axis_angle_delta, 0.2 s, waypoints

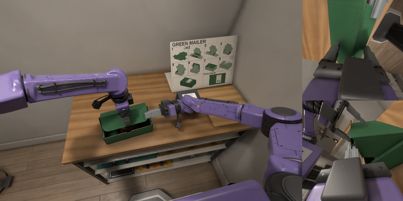R 467 -71 925, -10 99 0, 75 8 -66, 2. L 485 28 937, 2 0 -100, -99 -10 -2, 77. Base. Head -12 52. Camera 123 -16 1477, 60 -13 -79, -21 -98 0

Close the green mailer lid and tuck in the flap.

right position: 0.0 0.1 -0.1; rotation: -0.22 -0.43 -0.88 0.2; gripper: 1.2
left position: 0.2 0.4 -0.4; rotation: 0.19 0.88 -0.44 1.1; gripper: 7.5
base: 0.0 0.0 0.0
head: 0.1 -0.5
